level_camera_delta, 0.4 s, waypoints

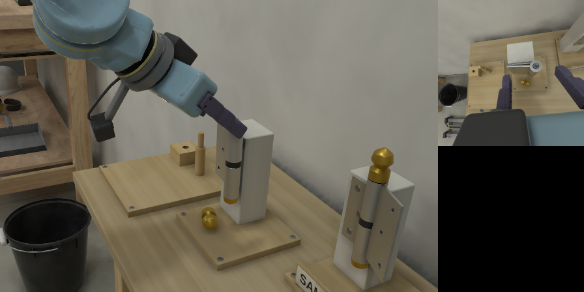R -11 209 556, 62 66 42, 56 0 -83, 67. Camera 371, 2 43 90, 100 -5 0

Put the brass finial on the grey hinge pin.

R509500497474501538500
